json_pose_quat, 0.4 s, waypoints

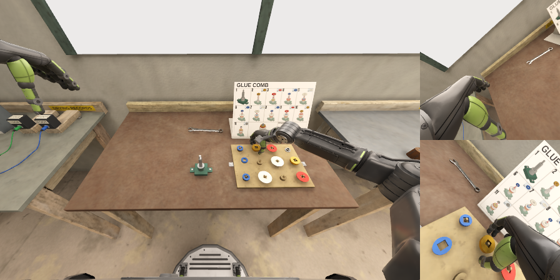R 574 -236 24, 1 1 -100, 96 28 2, 54, tips 15 12 124, 24 81 125, 6 81 125, -10 40 66, -21 39 60. L 434 392 381, 0 0 -100, -100 0 0, 96, tips 15 12 123, 21 -106 124, 4 -106 125, -13 -107 122, -28 -104 102. Base. Head 0 46. Camera 104 1 562, 69 0 -72, 0 -100 0
{"right": {"position": [0.574, -0.236, 0.024], "rotation": [0.004, 0.600, 0.800, 0.007], "gripper": 0.054, "thumb": [0.015, 0.012, 0.124], "index": [0.024, 0.081, 0.125], "middle": [0.006, 0.081, 0.125], "ring": [-0.010, 0.040, 0.066], "little": [-0.021, 0.039, 0.060]}, "left": {"position": [0.434, 0.392, 0.381], "rotation": [0.002, 0.707, -0.707, 0.000], "gripper": 0.096, "thumb": [0.015, 0.012, 0.123], "index": [0.021, -0.106, 0.124], "middle": [0.004, -0.106, 0.125], "ring": [-0.013, -0.107, 0.122], "little": [-0.028, -0.104, 0.102]}, "base": [0.000, 0.000, 0.000], "head": [0.001, 0.801]}

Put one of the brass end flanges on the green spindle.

{"right": {"rotation": [0.005, 0.596, 0.803, 0.007], "gripper": 0.041, "thumb": [0.015, 0.019, 0.124], "index": [0.024, 0.074, 0.125], "middle": [0.006, 0.074, 0.125], "ring": [-0.010, 0.041, 0.066]}, "left": {"position": [0.433, 0.392, 0.381], "rotation": [0.001, 0.707, -0.707, 0.000]}}
